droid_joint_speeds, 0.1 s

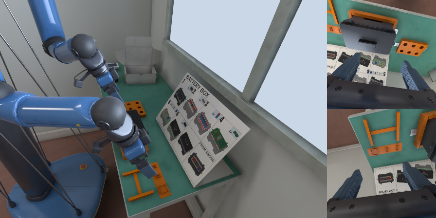R joints 15 0 102 13 -82 -33, 510 -280 166, 38 13 -92, -32 95 0, 94. L joints -49 0 112 -23 -102 61, 393 -19 226, 39 13 -91, -31 95 0, 94. Torso joints 789. Base. Camera 505 -624 621, 10 80 -60, 99 -6 8

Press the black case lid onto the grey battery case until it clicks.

done
